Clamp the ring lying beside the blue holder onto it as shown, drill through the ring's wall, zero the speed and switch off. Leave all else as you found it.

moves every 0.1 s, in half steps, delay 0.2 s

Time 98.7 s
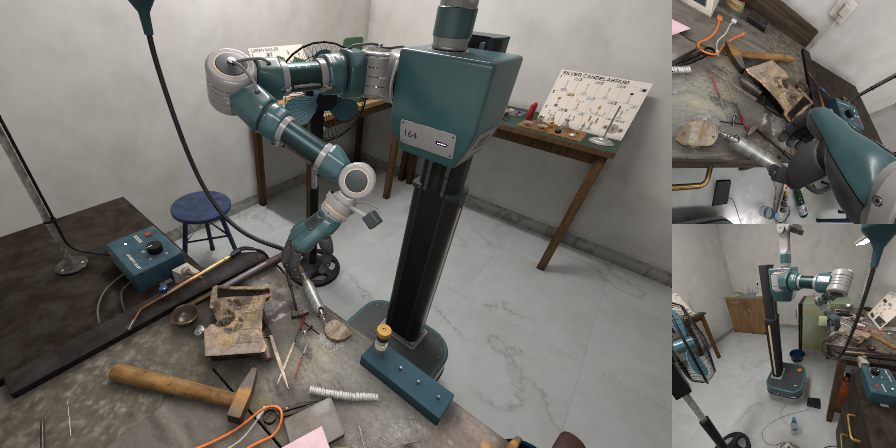C536 R491624379501600498408500462037t515521625i521572625m504573626r488573621l472575609e449543427

R438440516500538500500t500496500i500504500m500504500r500504500l500504500
R407470526500558500500
R387492532501570502500
R381500534501574502500
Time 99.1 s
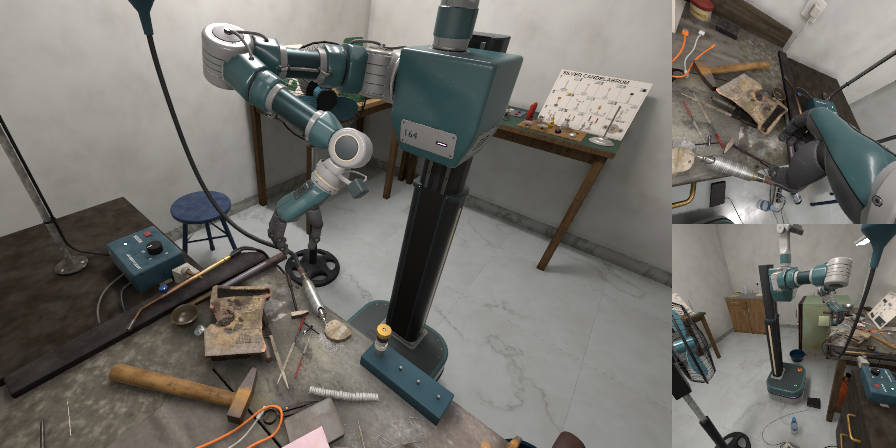C536 R482609382500600498402500479041t515519625i521574625m504575626r488575621l472577609e447533434

R379502535501574502500
R379500535501576502500
R378500533501576502500
R378498533501576502500e495504531
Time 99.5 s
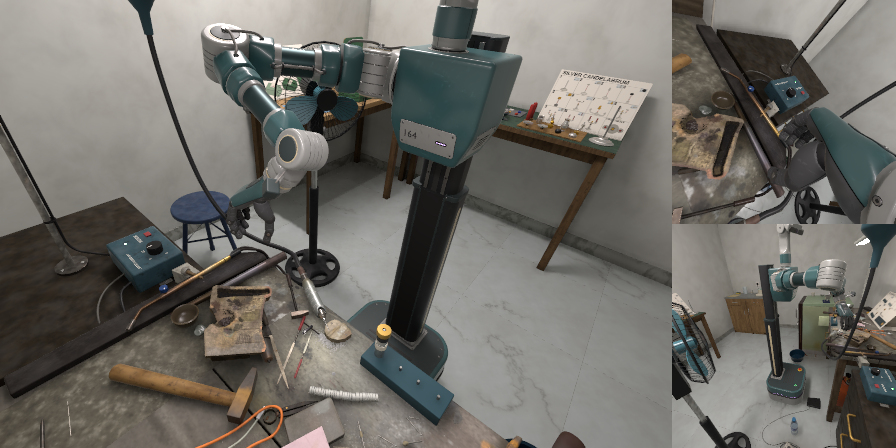C536 R457609389500600499405500531045t515517625i521576625m504577626r488577621l472579609e443534447

R379500535501574502500e497506520
R381498534501574502500e498506511
R379500535501574502500
R379498535501574502500
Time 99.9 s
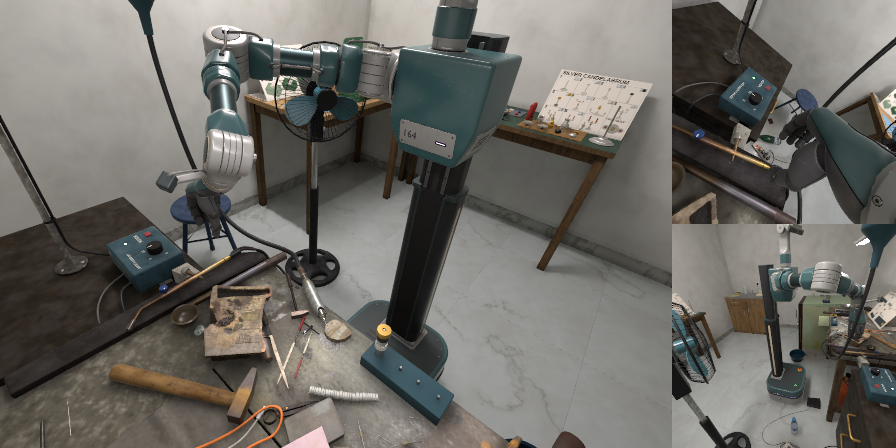C536 R429609396500600500439500579045t515517625i521576625m504577626r488577621l472579609e442536454

R382498533501572502500
R388498531501568502500
R406508527500558503500
R431528521500544503500
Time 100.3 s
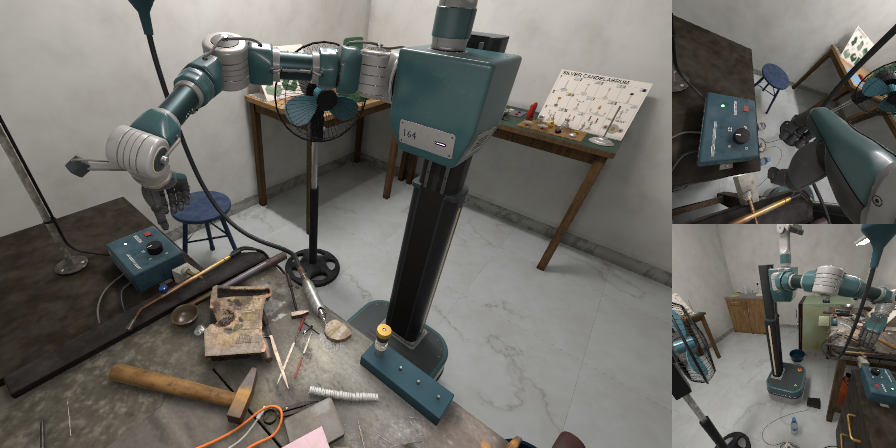C536 R407609402501600500479500598045t515517625i521576625m504577626r488577621l472579609e442538452

R461548514500526503500
R485564506502512503500
R497566502
R503562500
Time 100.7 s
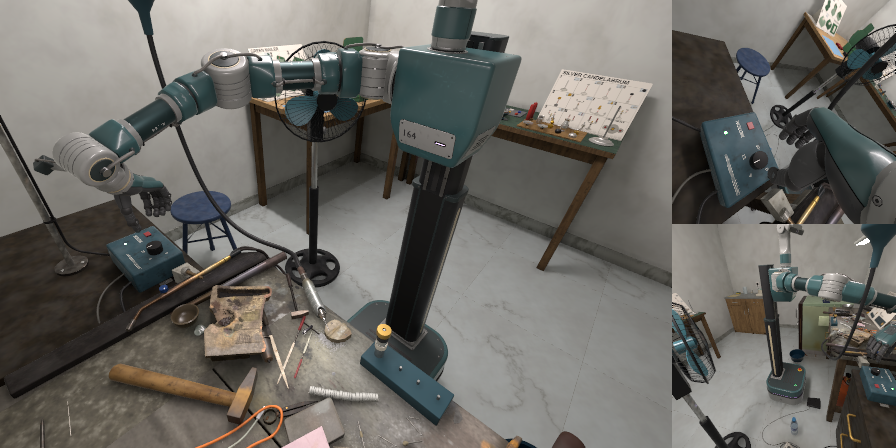C536 R394616406501600500507500600045t515517625i521576625m504577626r488577621l472579609e443545443

R503546500
R504524502
hold
hold
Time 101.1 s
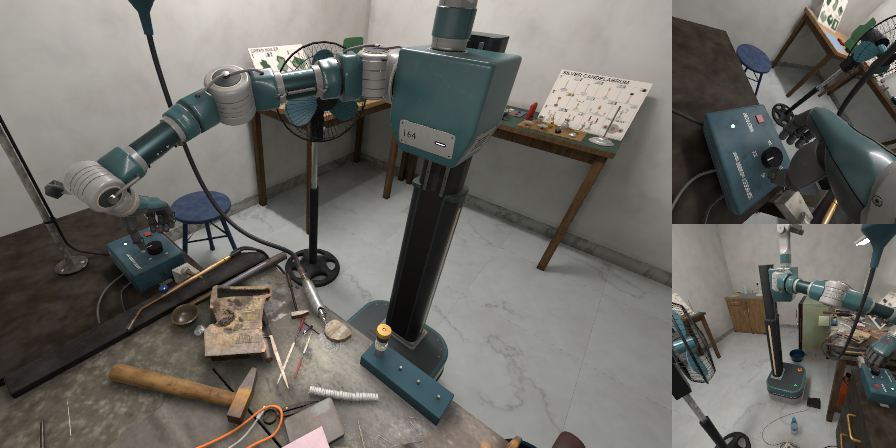C536 R394627406500600501508499600045t515517625i521576625m504577626r488577621l472579609e445552438

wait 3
R506496501
hold
R506496501
hold
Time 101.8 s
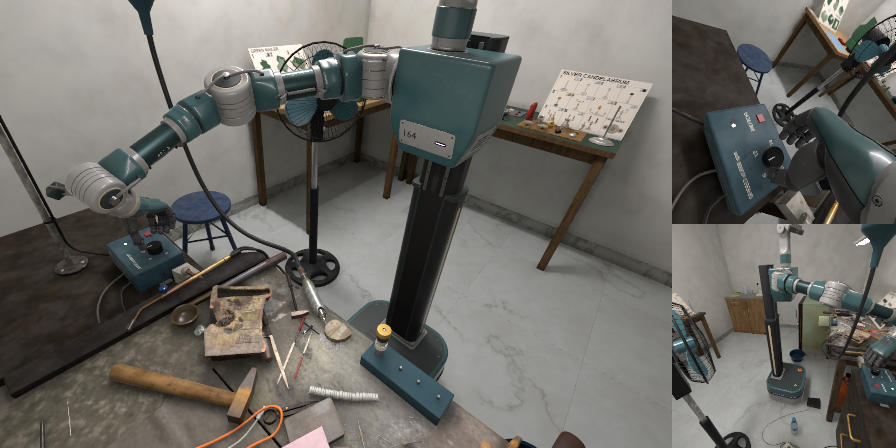C536 R394627406499600501507499600045t515517625i521576625m504577626r488577621l472579609e445553438

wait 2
R504516502497500500500
R504532502
R504540502
R503530500
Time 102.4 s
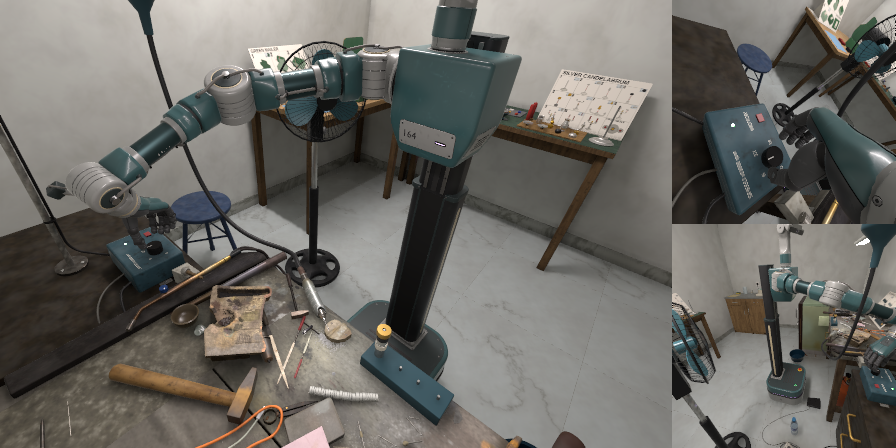C536 R394628406500600500507500600045t515517625i521576625m504577626r488577621l472579609e445553438

R504518502
hold
hold
Rt500505500i500497500m500496500r500498500l500498500
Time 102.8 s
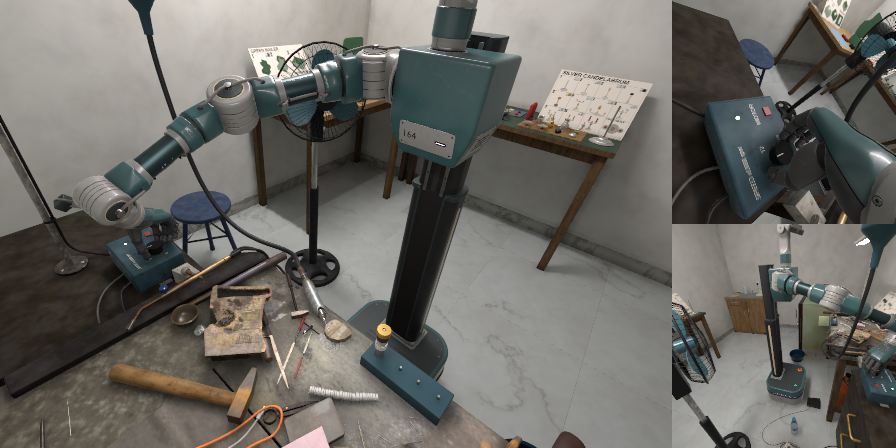C536 R394635406500600500507500600045t515517625i521576625m504577626r488577621l472579609e447557436

Rt500510500i500492500m500491500r500492500l500492500
Rt500503499i500497500m500497499r500493500l500493500
Rt500508498i500496499m500498499r500493500l500493500
Rt501514497i500494499m500497499r500495500l500496500
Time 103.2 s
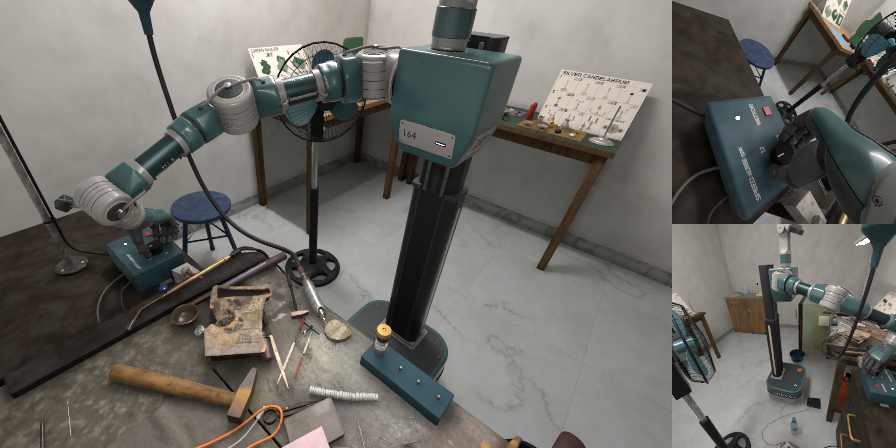C536 R394635406500600500507500600033t515523625i521571625m504571626r488572621l472574609e447557437

Rt501522495i500490498m500494499l500497500
Rt501520495i500491498
R504498502t501520494i500490497m500494498r500498500l500498500
Ri499489497
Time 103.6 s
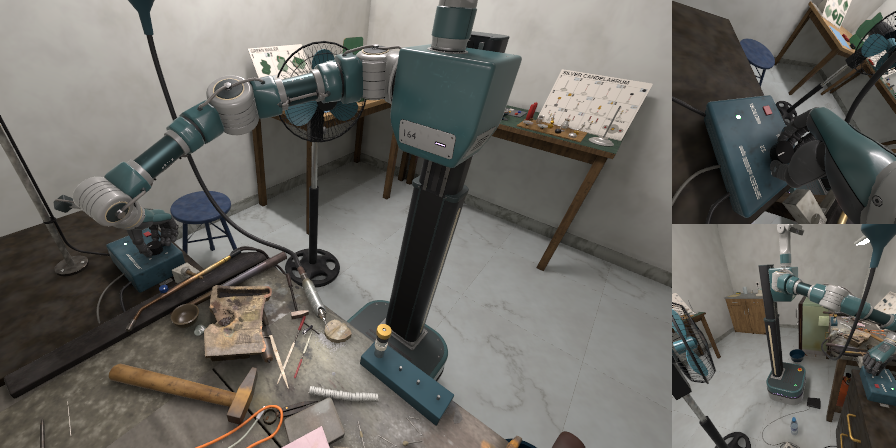C536 R394635406500600499507501600027t516527624i521569625m504570625r488566621l472569609e447557436

hold
hold
R505498504500480500500
R504498502500454500500
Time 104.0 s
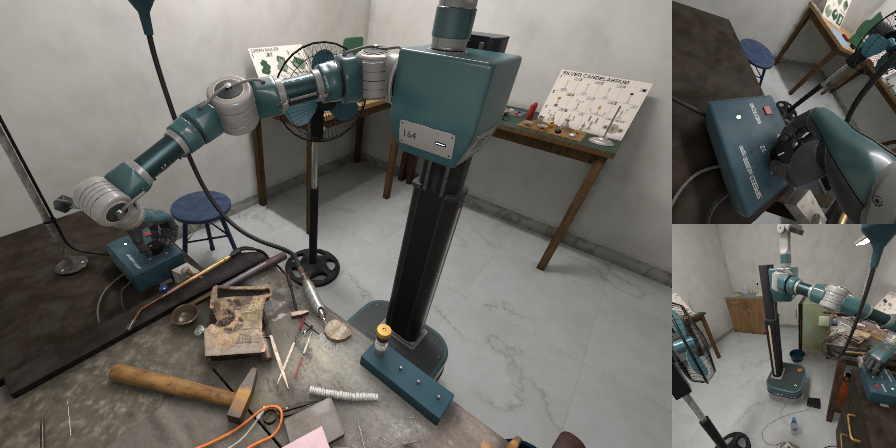C536 R394635406500600499507501600027t516527624i521569625m503569625r488564621l472567609e447557436

R504498502499424498500
R504498502499402498500
R506498501500390500500
R506498501500388500500
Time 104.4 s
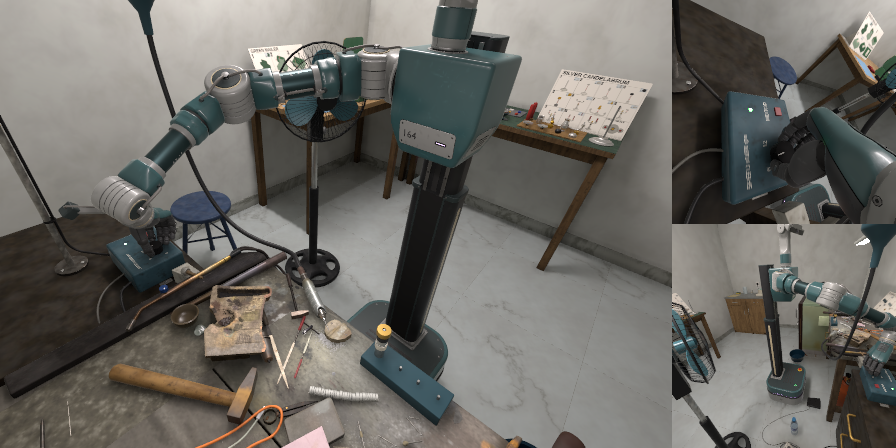C536 R394635406500600499471501596027t516527624i521569625m503569625r488564621l472567609e444554443

R506498501502388499500
R506498501500386497500e496474585
R506498501499386498500
R507500500499386498500
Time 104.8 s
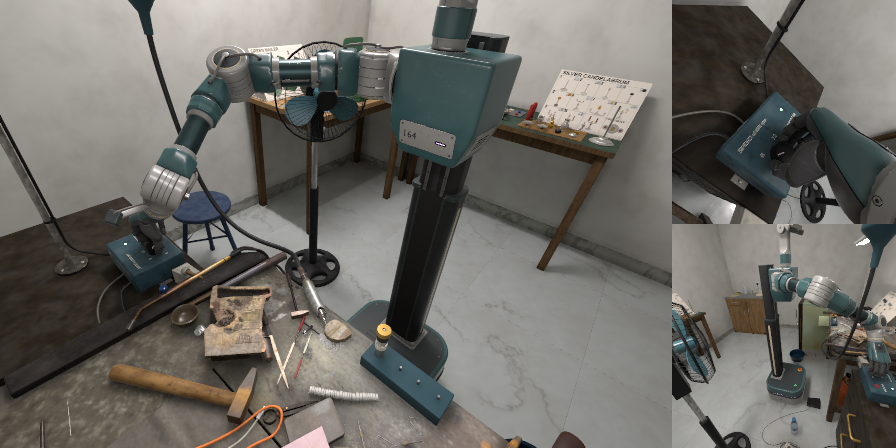C536 R394635406501600500412500548027t516528624i521569625m503569625r488564621l472567609e441546460

R506500501497388500500
R507498502497390500500e514504576
R507498502498408501500e513512558
R506498501498432501500t499518494
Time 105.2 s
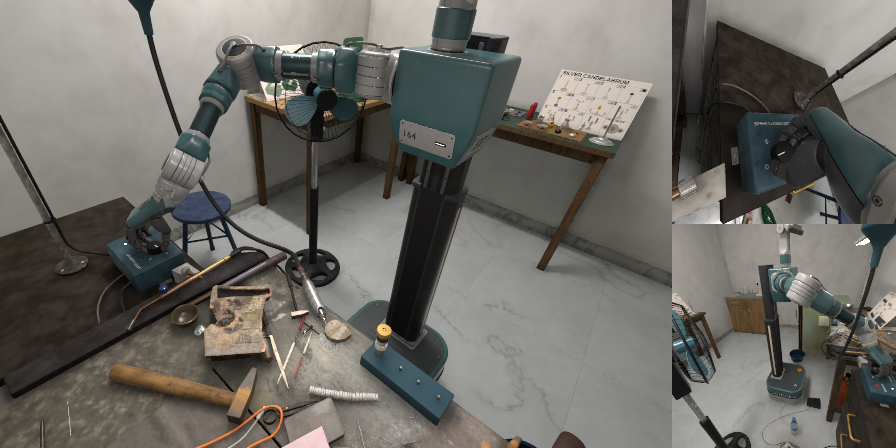C536 R395635406501600500404501472027t516528624i521569625m503569625r488564621l472567609e442543478

R504498499498462501500
hold
hold
hold
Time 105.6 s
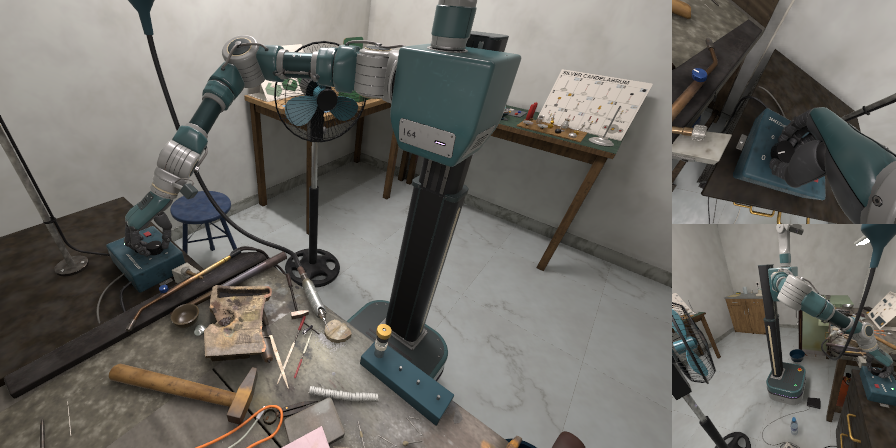C536 R395635406500600500423500436026t518528624i520569625m503569625r488564621l472567609e444544486

Rt498509498i500494499m501497500
R503498498500498500500t500501500i500501500m500499500
Rt500499500m500501500r500501500l500501500
R503494500500500500500t500499500i500502500m500502500r500502500l500502500
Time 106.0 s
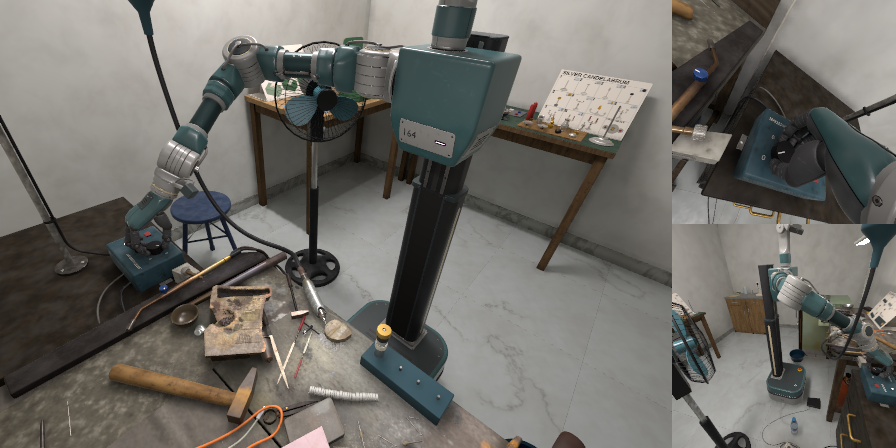C536 R395635406500600500423500436027t518528624i520569625m503570625r488564621l472567609e444544486

R503474500500502500500t500499500i500503500m500502500r500503500l500503500
R501452504500508500500t500498500i500503500m500503500r500504500l500504500
R491454514500528503500t499492500i500505500m500505500r500510500l500509500
R482472526498552504500t498492500i500503500m501503500l500509500
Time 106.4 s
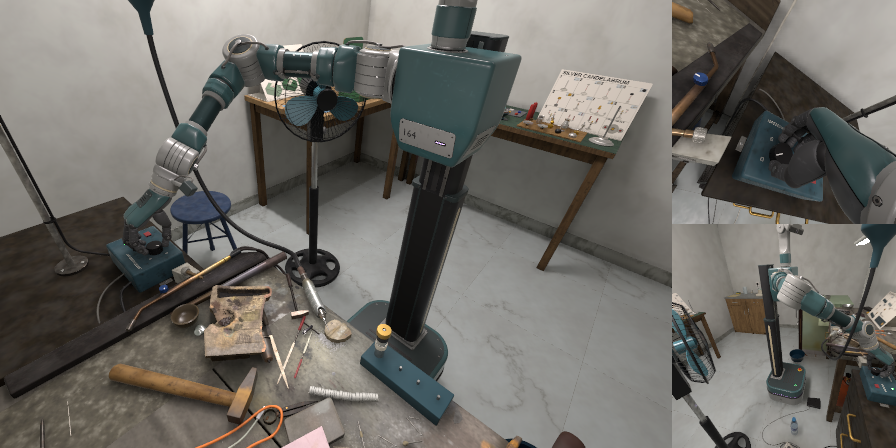C536 R395630406500600500422500438033t518525624i520573625m503572625r488567621l472570609e445542488

R476490535498568507500t498495500m501502500
R475494536498574507500t498498500
R473494535499576508500
R472494536500578507500
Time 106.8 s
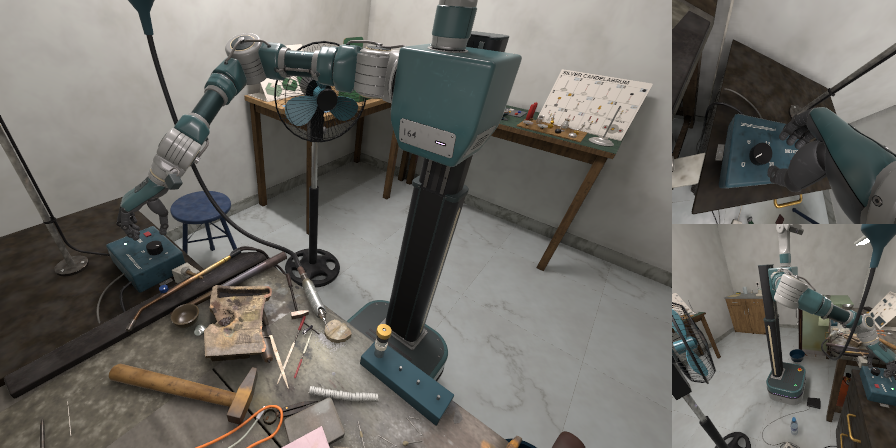C536 R391627411497600499405497469043t516518624i520576625m504576625r488576621l472579609e445543489

R472494536503578508500
R472494536503578508500
R472494536503576508500e488504440
R472496536505576506500
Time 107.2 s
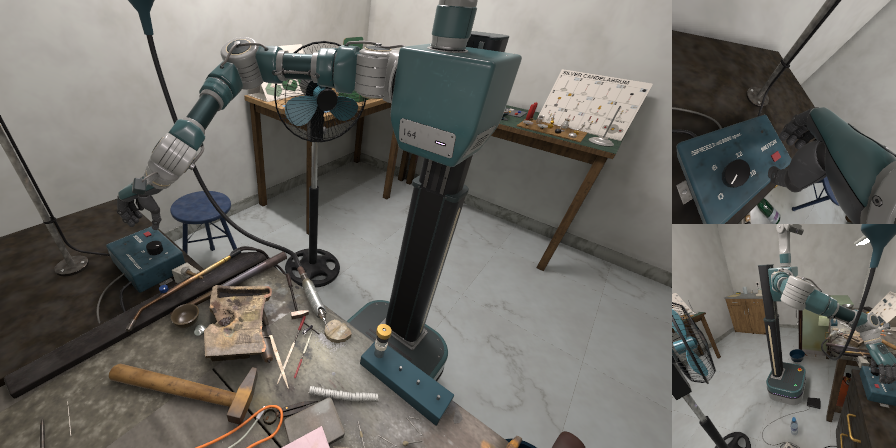C536 R384626419493600501403493523043t515518624i520576625m504576625r488576621l472579609e443544484

R475506531505568506500
R481518524505556504500
R489534516504534502500
R498538507
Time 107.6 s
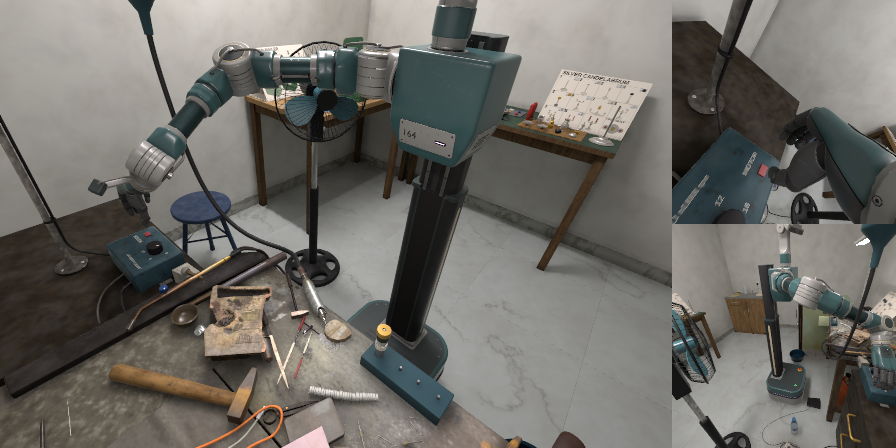C536 R379627426491599507426488566043t515518624i520576625m504576625r488576621l472579609e441546472

R504532502
R504520502
R504508499
R504504499
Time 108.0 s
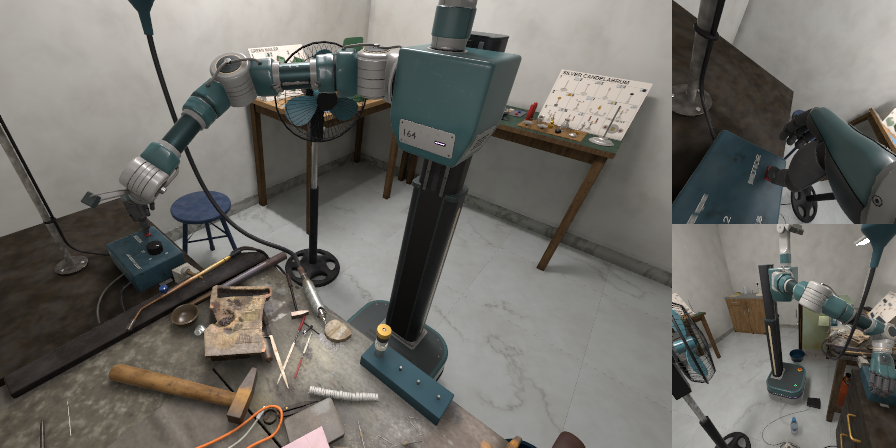C536 R377633427491599510433487573043t515518624i520576625m504576625r488576621l472579609e441550466

hold
hold
R503476500
R503448500t500495500i501503500m500503500r500503500l500502500
R502420499t500489500i501509500m500509500r500509500l501507500
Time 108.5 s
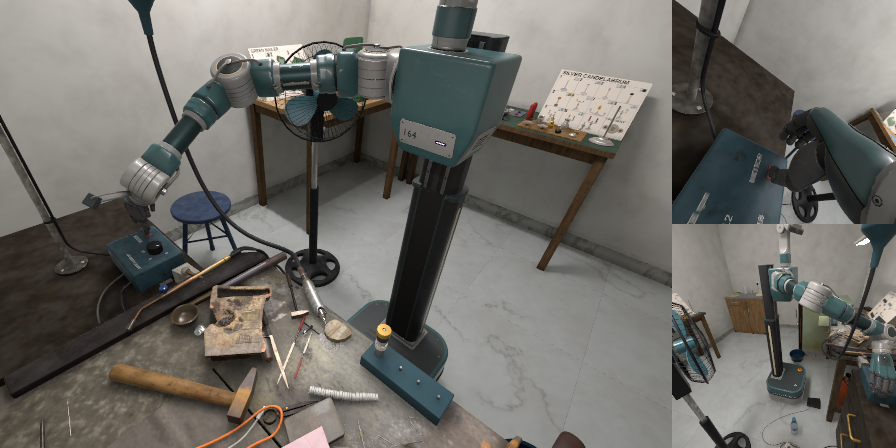C536 R378633427492599510433487573043t515518624i520576625m504576625r488576621l472579609e441550466

R503408500t500486500i500514500m500514500r500514500l501510500
R503398500t500484500i500516500m500516500r500516500l501512498
R508396497t500483500i500516500m500517500r500516500l500512496
R528402484499494498500t500484499i500513500m500517500r500517500l499513494
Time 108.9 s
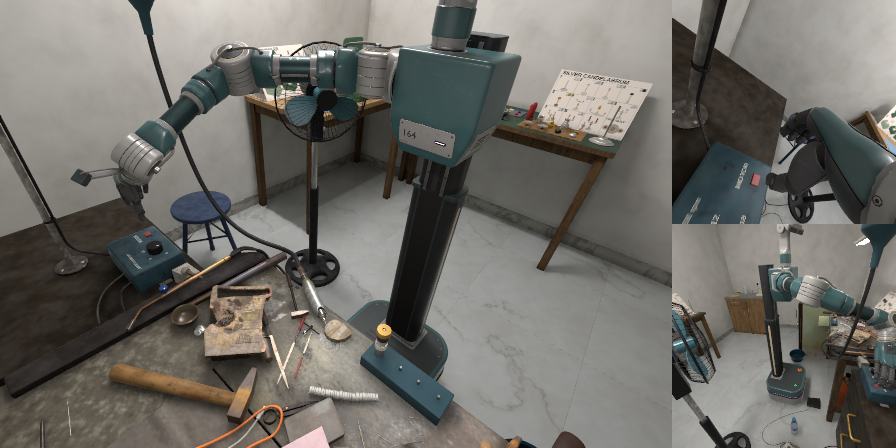C536 R377618427491599509433487573066t515507624i521587625m504587625r488588621l473588609e441545469

R555416467498488497500l499511495
R589446449496480495500i500505499
R614476433495474494500i500503499r500501500e502484506
R626494424494470492500e500490493
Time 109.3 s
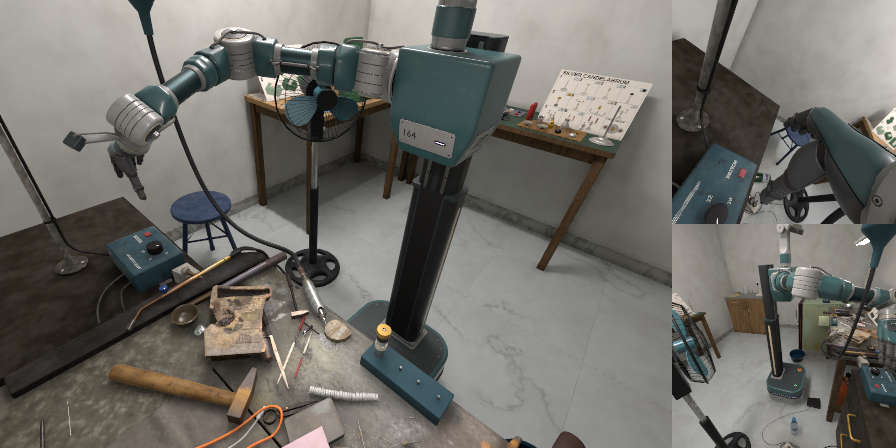C536 R385600423492599508429489569096t515489623i521603625m504606626r488607622l472602603e442537475

R627500423494470492500e499490481
R628500425494470492500
R631500425496468491500
R632500430496458491500
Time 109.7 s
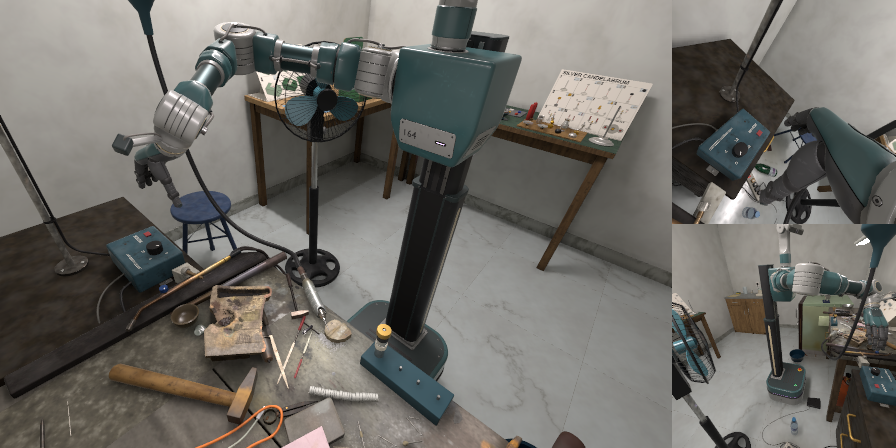C536 R409598408495600503416494554096t515488623i521606624m504607625r488607622l472604602e442535474

R632500437498448491500
R630498451498436494500
R625496460499428496500
R621494468500422497500
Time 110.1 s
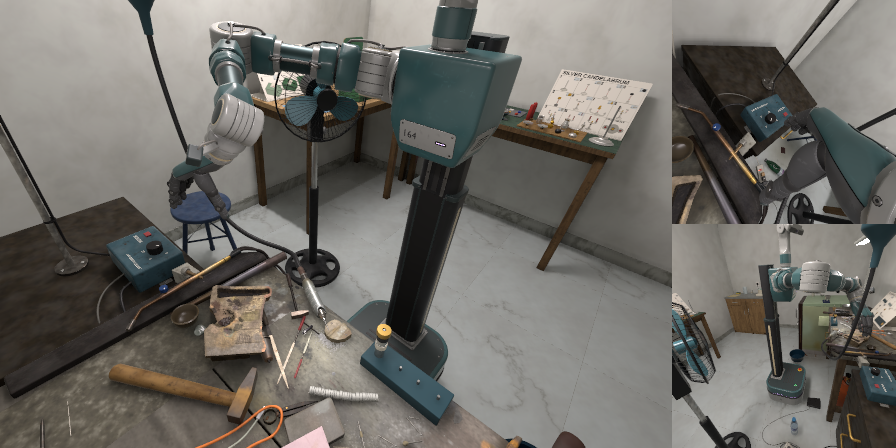C536 R435598394499600500403499525096t515488623i521606624m504607625r488607622l472604602e441534468

R617494470500420497500e501490494
R614496473499420498500e501490494
R613496474499420498500e501492492
R614496473499420498500e499494488
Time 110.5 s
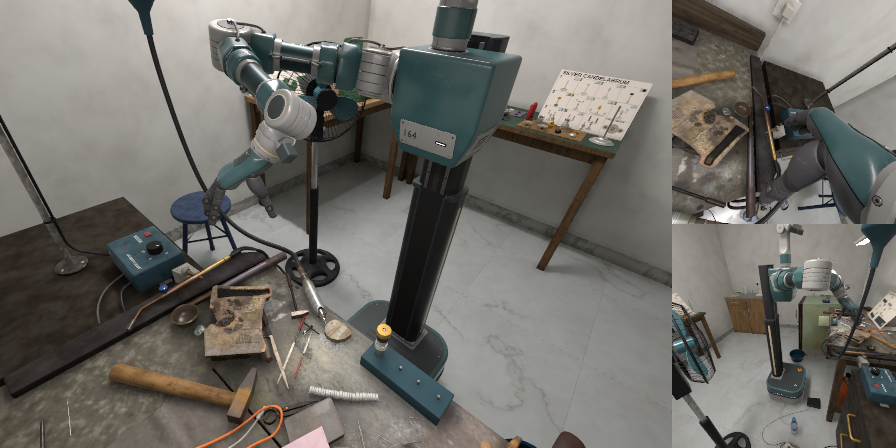C536 R459597388500600501404500471096t515488623i521606624m504607625r488607622l472604602e441532465

R611494472499422498500
R607494473499426498500
R598496475499432498500
R577498480500446497500
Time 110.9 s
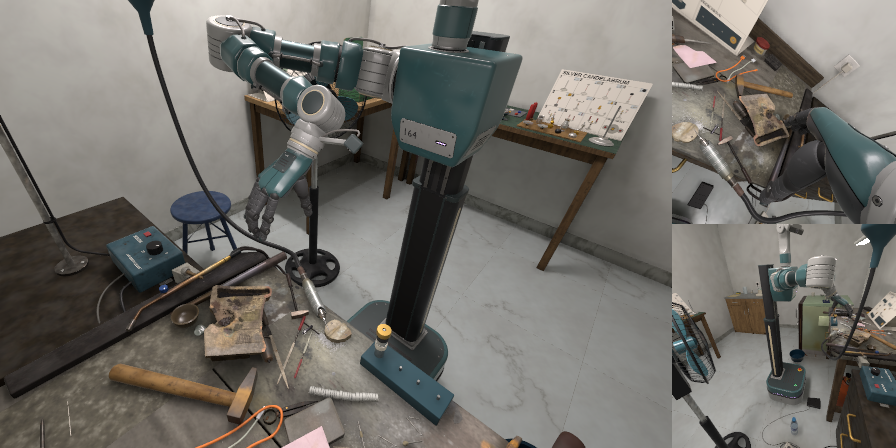C536 R481596382500600501433500425096t515488623i521606624m504607625r488607622l472605602e442531461

R555498487500462497500
R528498494499480498500
R512498499
hold
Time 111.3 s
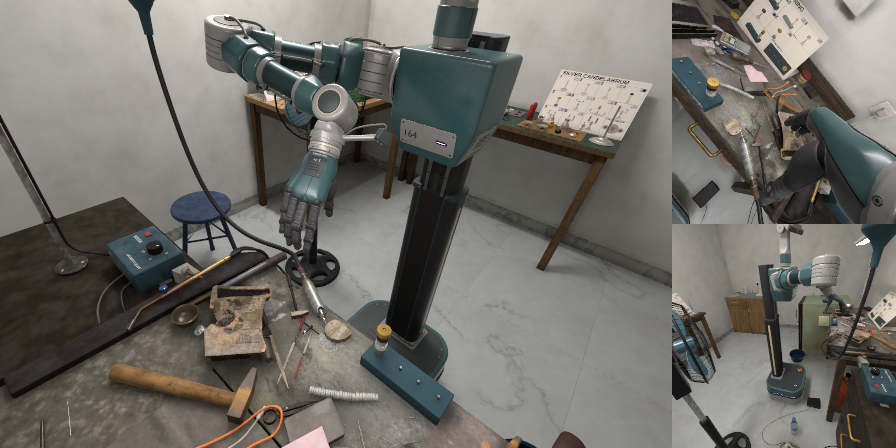C536 R495596379500600501463501407096t515488623i521606624m504607625r488607622l472605602e442530455

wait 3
R502500499
hold
R502502499
hold
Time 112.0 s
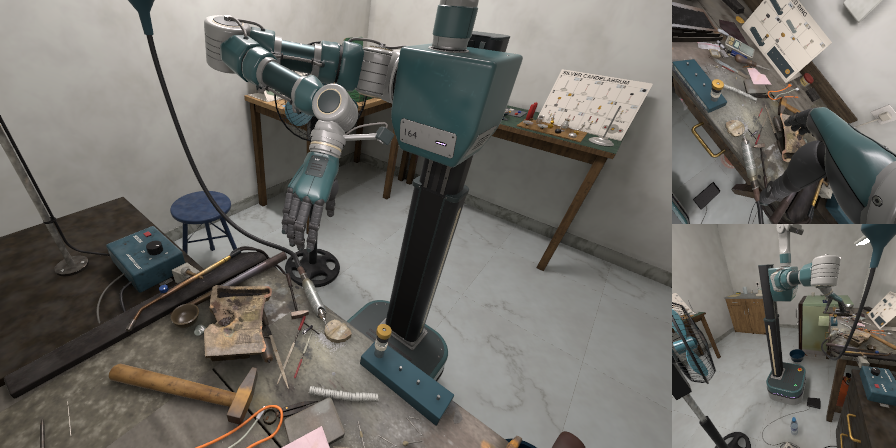C536 R495596379500600500464501407096t515488623i521606624m504607625r488607622l472605602e442530455

hold
hold
hold
hold
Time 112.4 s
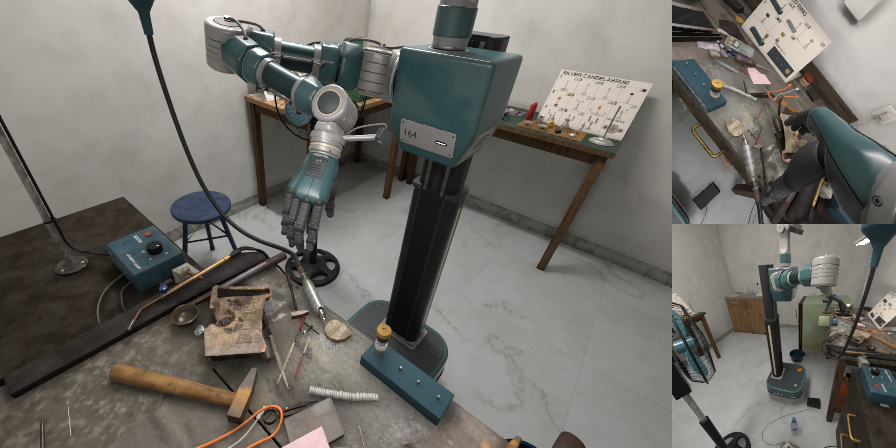C536 R495596379500600500464501407096t515488623i521606624m504607625r488607622l472605602e442530455

hold
hold
hold
hold
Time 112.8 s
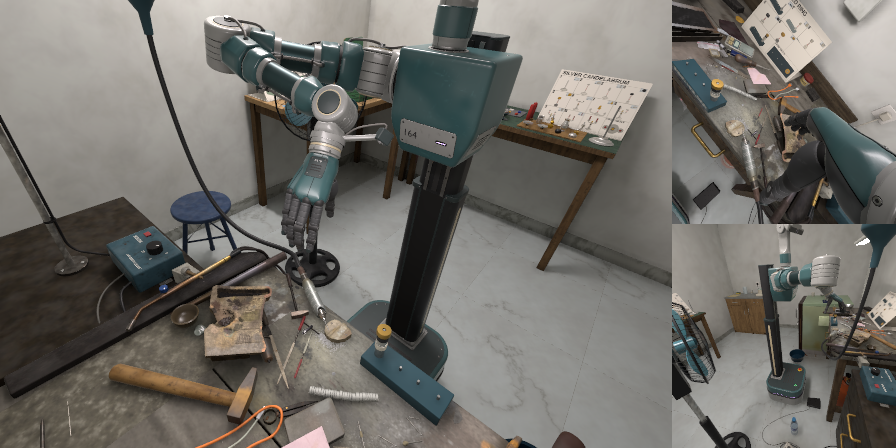C536 R495596379500600500464501407096t515488623i521606624m504607625r488607622l472605602e442530455

hold
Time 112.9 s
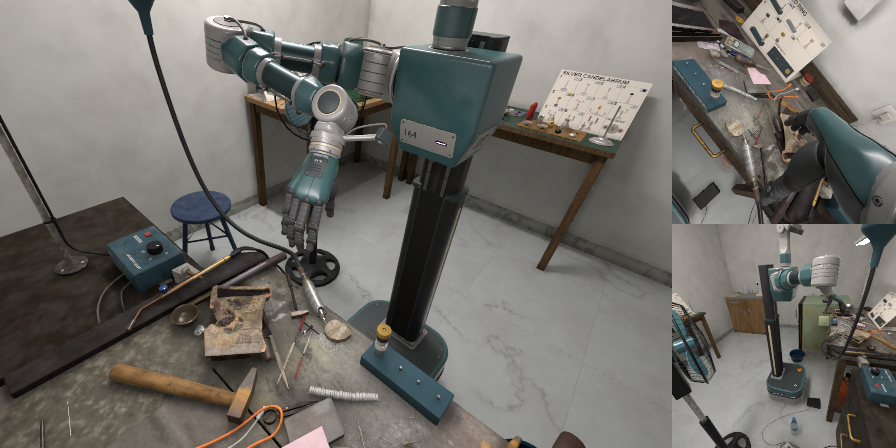C536 R495596379500600500464501407096t515488623i521606624m504607625r488607622l472605602e442530455

hold
hold
hold
hold
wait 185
done
